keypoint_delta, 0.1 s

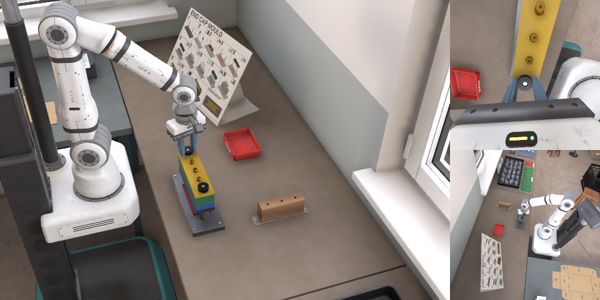R -120 1124 1324, 0 100 0, -84 0 -55, 30. Base. Camera 2015, 0 65 76, 100 0 0

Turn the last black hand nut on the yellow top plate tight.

R501500500478500473522500524 B500500500
